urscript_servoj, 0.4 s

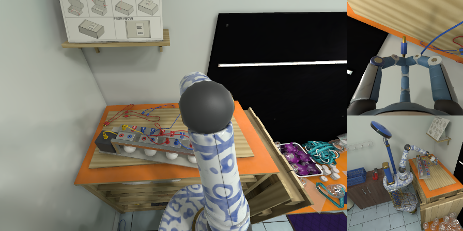R joints -37 24 -36 107 4 15 -73, 645 25 1077, 63 -13 -77, 21 98 0, 0, tips 0 -4 134, 7 4 133, -7 4 135. Torso joints 572. Base. Head -3 46. Camera 21 147 1598, 70 -3 -72, -5 -100 0
servoj([-0.6407, 0.4179, -0.6257, 1.8606, 0.0680, 0.2684, -1.2814])
rq_move(255)
set_thumb([0.000, -0.004, 0.134])
set_index([0.007, 0.004, 0.133])
set_middle([-0.007, 0.004, 0.135])
set_torso([0.572])
set_base([0.000, 0.000, 0.0000])
set_head([-0.0492, 0.7977])

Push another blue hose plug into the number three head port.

servoj([-0.5623, 0.5655, -0.6156, 1.7213, 0.0645, 0.4103, -1.4611])
set_thumb([0.000, 0.004, 0.127])
set_index([-0.004, -0.002, 0.125])
set_middle([0.005, -0.003, 0.125])
set_head([-0.0502, 0.7979])
